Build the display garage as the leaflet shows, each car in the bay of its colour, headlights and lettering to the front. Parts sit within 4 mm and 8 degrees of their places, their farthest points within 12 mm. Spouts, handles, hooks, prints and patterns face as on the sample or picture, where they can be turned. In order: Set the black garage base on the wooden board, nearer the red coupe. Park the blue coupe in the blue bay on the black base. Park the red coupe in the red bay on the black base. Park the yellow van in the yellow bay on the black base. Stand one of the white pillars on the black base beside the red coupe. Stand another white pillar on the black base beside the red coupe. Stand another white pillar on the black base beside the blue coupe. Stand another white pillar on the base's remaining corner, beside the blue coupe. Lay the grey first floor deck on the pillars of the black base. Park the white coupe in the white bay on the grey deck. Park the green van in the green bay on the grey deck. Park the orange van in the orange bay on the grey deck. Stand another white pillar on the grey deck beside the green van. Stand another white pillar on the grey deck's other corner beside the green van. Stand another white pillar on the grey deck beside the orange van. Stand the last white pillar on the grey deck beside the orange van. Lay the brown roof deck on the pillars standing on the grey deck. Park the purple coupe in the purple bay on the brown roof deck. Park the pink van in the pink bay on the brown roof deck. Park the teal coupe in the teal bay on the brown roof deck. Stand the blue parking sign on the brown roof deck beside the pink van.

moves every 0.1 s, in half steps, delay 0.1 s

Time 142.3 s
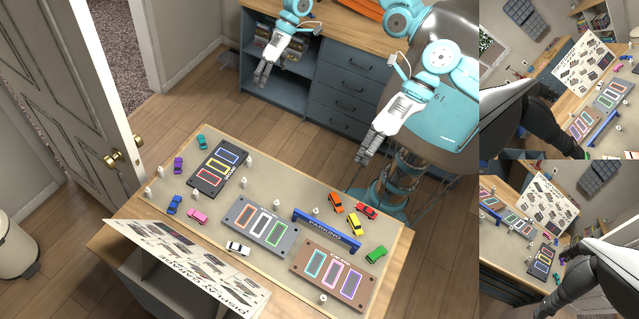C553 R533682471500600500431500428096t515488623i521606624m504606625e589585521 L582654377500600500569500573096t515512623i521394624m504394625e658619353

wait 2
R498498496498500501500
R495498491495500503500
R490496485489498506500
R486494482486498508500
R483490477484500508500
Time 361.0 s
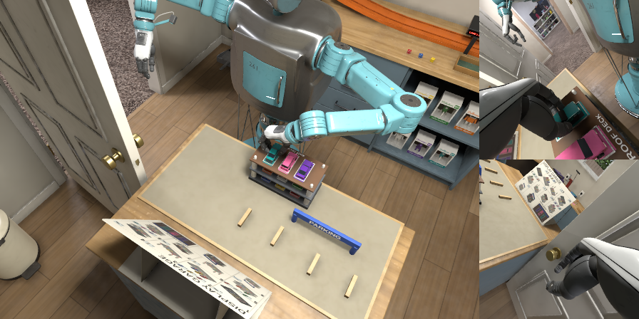C553 R431697491500600500477500403010t515529624i515565625m507543574e423667584 L535721426500600499584500446022t515473624i521435625m504436625e623676424

L498508501
L500510500
L500508500
L501506502
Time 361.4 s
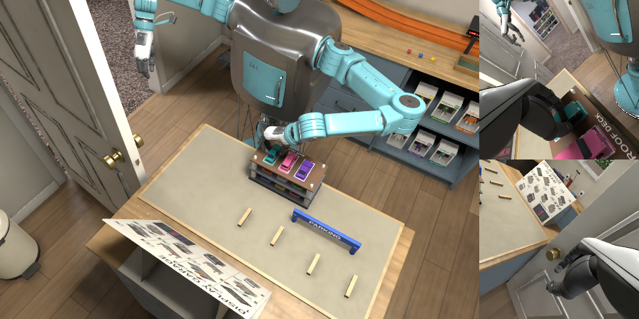C553 R431697491500600500477500403010t515529624i515565625m507543574e423667584 L535722426500600500584500445022t515473624i521435625m504436625e623676424

L500506500
L500506500
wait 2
L502500499
L502496499
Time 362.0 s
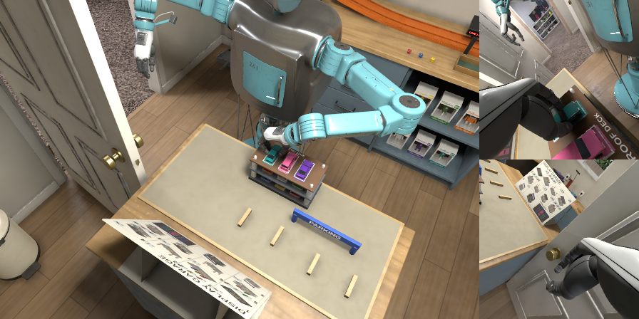C553 R431697491500600500477500403010t515529624i515565625m507543574e423667584 L535723426500600500584500445022t515473624i521435625m504436625e623677424

L500492500
L500490500
hold
hold
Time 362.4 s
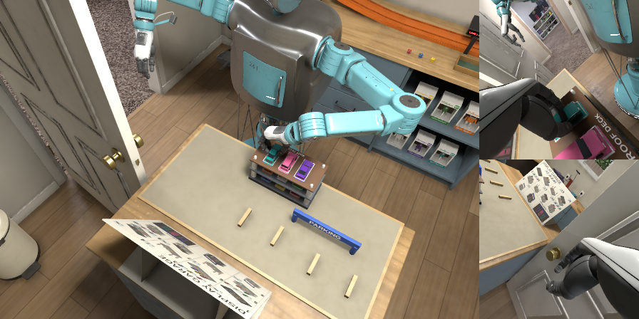C553 R431697491500600500477500403010t515529624i515565625m507543574e423667584 L535722426500600500584500445022t515473624i521435625m504436625e623676424

L500498500t501493499
hold
hold
L500502500500504500500
L498504501499506503500
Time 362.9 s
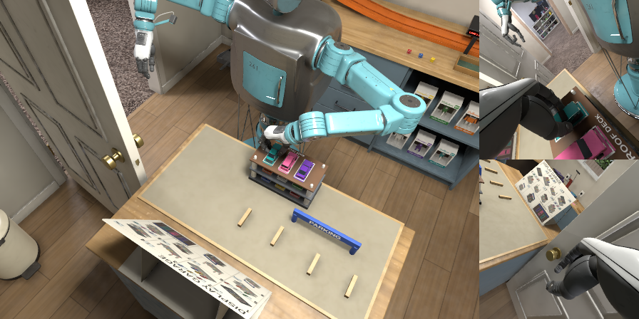C553 R431697491500600500477500403010t515529624i515565625m507543574e423667584 L535722426500600500584500445022t516473625i521435625m504436625e623676424

L498506501
L500506500500500500500
L500506500
L500506500
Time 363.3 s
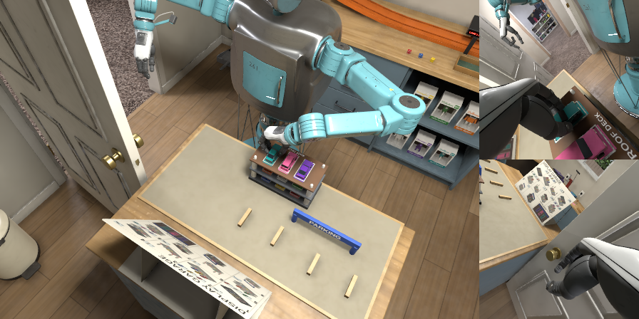C553 R431697491500600500477500403010t515529624i515565625m507543574e423667584 L535723426499600500582500443022t516473625i521435625m504436625e623677424

L500506500
hold
hold
L500500500
L500496500
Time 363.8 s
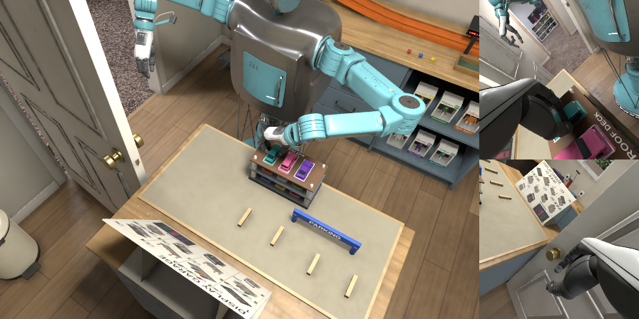C553 R431697491500600500477500403010t515529624i515565625m507543574e423667584 L535723426500600500582500443022t516473625i521435625m504436625e623677424

L500492500
L500490500
L500492500
hold
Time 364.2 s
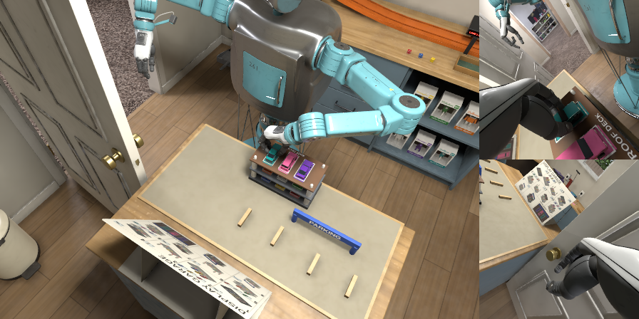C553 R431697491500600500477500403010t515529624i515565625m507543574e423667584 L535722426500600500582500443022t516473625i521435625m504436625e623677424

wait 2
L500502500500502500500
L501506497
L501508497500502500500
L500508500
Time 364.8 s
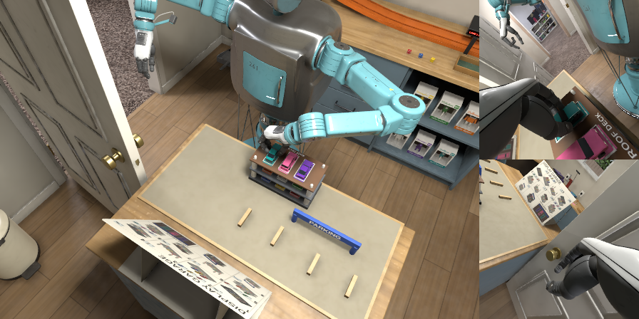C553 R431697491500600500477500403010t515529624i515565625m507543574e423667584 L535722426500600500582500442022t516473625i521435625m504436625e622677424

L500506500
L500506500
L500504500
L500504500
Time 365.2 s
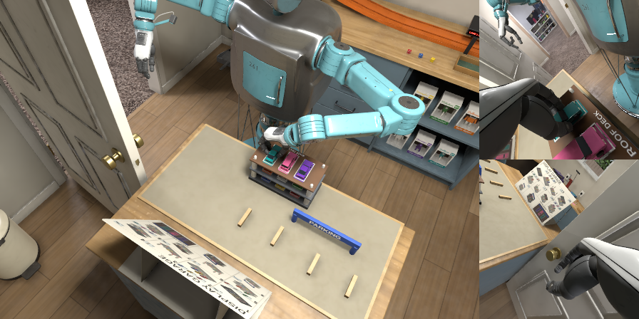C553 R431697491500600500477500403010t515529624i515565625m507543574e423667584 L535723426500600500581500442022t516473625i521435625m504436625e622677424

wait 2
L500504500t500496499i500501500m500501500
Lt499500500i500501500m500501500
Lt500501500i500499500m500499500
Lt500502500i500498500m500498500
Lt500502500i500497500m500497500
Lt500503500i500497500m500496501
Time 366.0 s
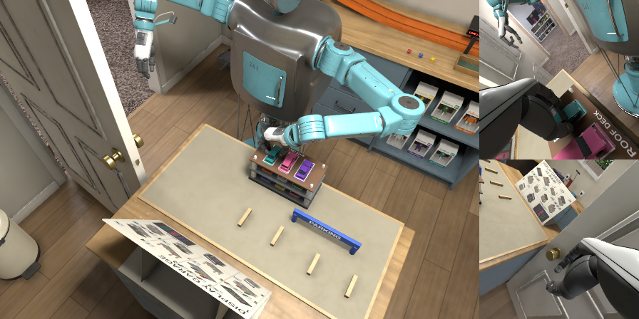C553 R431697491500600500477500403010t515529624i515565625m507543574e423667584 L535724426500600500581500442026t516475625i521433625m504436624e622677424

Lt500504500i500496500m500491501
Lm500490501
Lm500489502
L500498500t500500499m500494501
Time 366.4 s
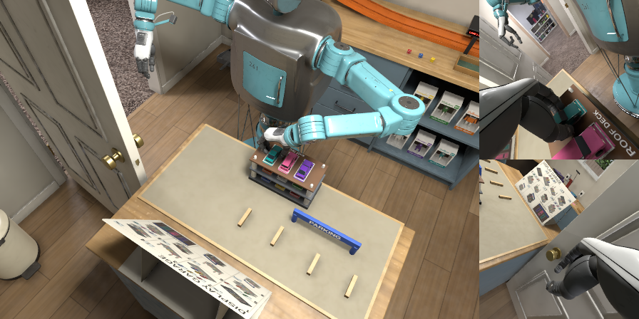C553 R431697491500600500477500403010t515529624i515565625m507543574e423667584 L535724426500600500582500442035t516478625i521429625m504429625e622677424

L500490500m500501500e500492500
L500482500t499499500e498484501
L500472500m500503500e498488501
L500470500
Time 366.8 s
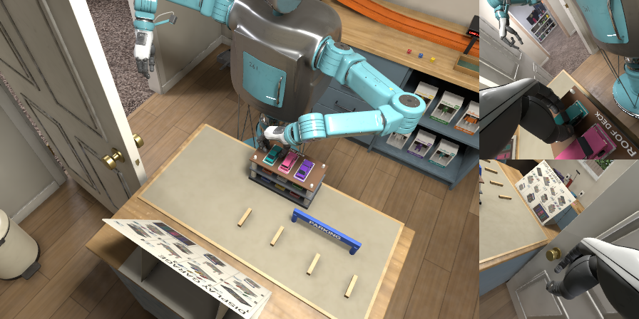C553 R431696491500600500477500403010t515529624i515565625m507543574e423667584 L535721426500600500581500442035t515478624i521429625m504427625e622676424

L500482500
L498492501
hold
hold
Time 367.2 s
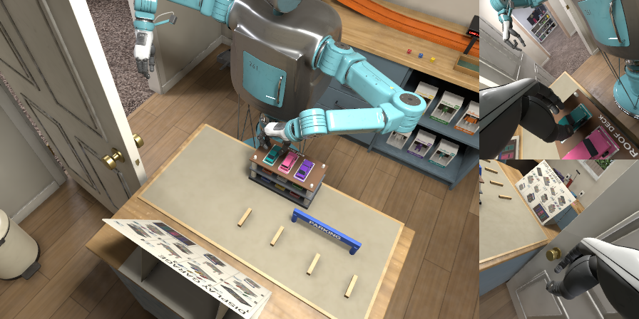C553 R431697491500600500477500403010t515529624i515565625m507543574e423667584 L535718426500600500582500442034t515478625i521429625m504429625e622675424

hold
L508490489500492500500t500498500m500502500
L516480475500482500500m500501500
L530480454500464500500t500495499i500502500m500502499
L540488435500448500500t500498500i500501500m500502500
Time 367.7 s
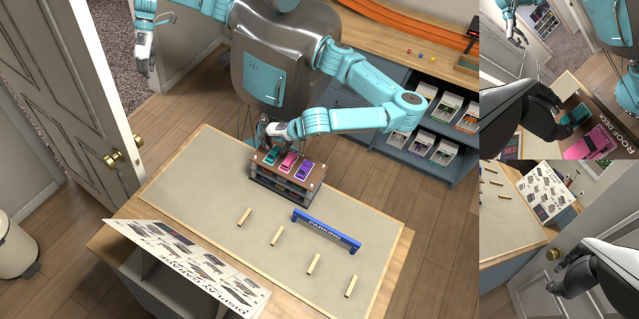C553 R431697491500600500477500403010t515529624i515565625m507543574e423667584 L537716423500600500585500447032t515477625i521429625m504430625e624675425

L551494421500438500500t500499500i500499500m500501500
L554498414500432500500t500496499i500502500m500501500
L555500412500430500500t500501500i500500501
L557500411500430500500t500497500i500502500m500501500
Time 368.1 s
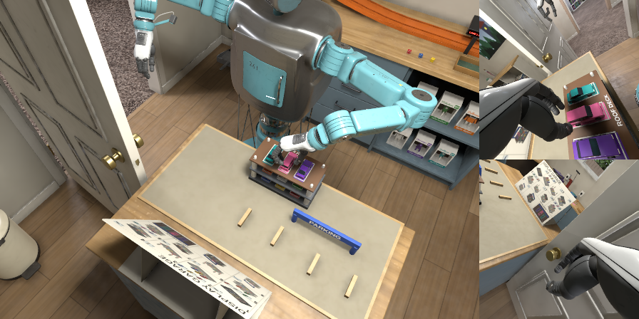C553 R431697491500600500477500403010t515529624i515565625m507543574e423667584 L546714408500600500599500487029t515474624i521430625m504431625e634677431

L557508411499430498500t500501500m500501500
L557520411499430498500t500499500i500502500
L555542412500430500500t500501500
L555560412500430500500
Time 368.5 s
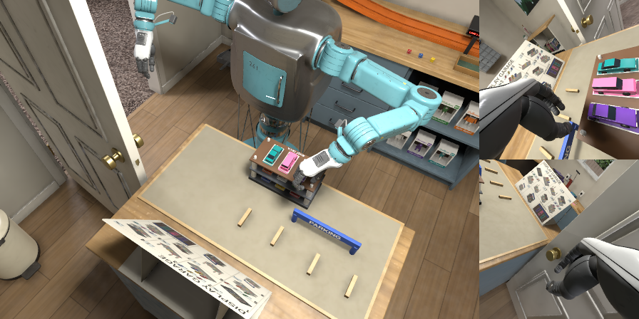C553 R431697491500600500477500403010t515529624i515565625m507543574e423667584 L558716389500600500593500537026t515473624i521432625m504432625e639680435

L551570418499434498500
L546570425497442499500
L532554446497458499500
L521534466499474498500
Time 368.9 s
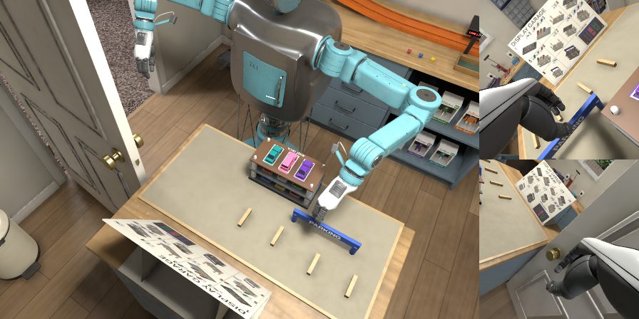C553 R431697491500600500477500403010t515529624i515565625m507543574e423667584 L569729372500600501565500576026t515473624i521432626m504432625e640682436

L509518486499488498500
L503506496
hold
L500500500500500500500
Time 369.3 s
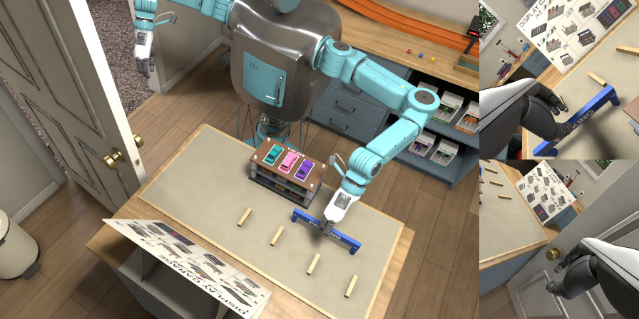C553 R431697491500600500477500403010t515529624i515565625m507543574e423667584 L572733367500600500555500583026t515473624i521432626m504432625e639682435

hold
L498510501
L500524500
L500534500
L500534500
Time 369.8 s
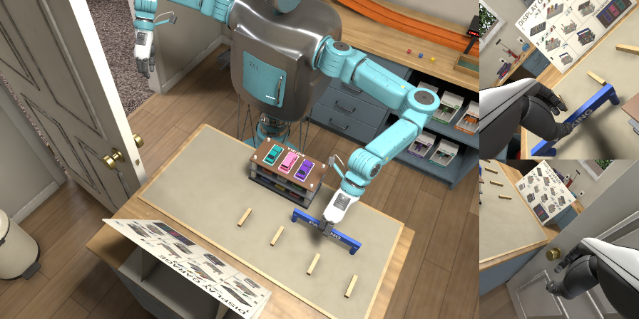C553 R431697491500600500477500403010t515529624i515565625m507543574e423667584 L572736367500600500555500583026t515473624i521432626m504432625e639682435

L500528500
L500520500
L500514500
hold
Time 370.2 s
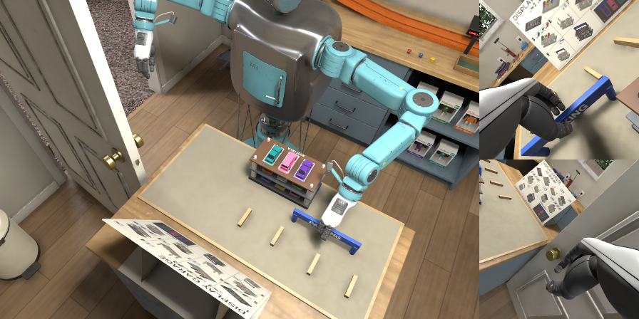C553 R431697491500600500477500403010t515529624i515565625m507543574e423667584 L572742367500600500555500583026t515473624i521432626m504432625e639683435

hold
hold
Lt500496500i500506500m500504500
hold
Li500506499m500504500
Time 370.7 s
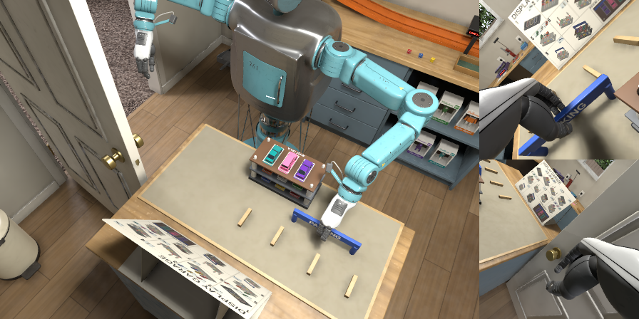C553 R431697491500600500477500403010t515529624i515565625m507543574e423667584 L572742367500600500555500583025t515473624i521434626m504433625e639683435

Lt500497500i500506499m500504500
Lt500497500i500505500m500504500
Lt500497500m500505500
Lt500497500i500504500m500505500
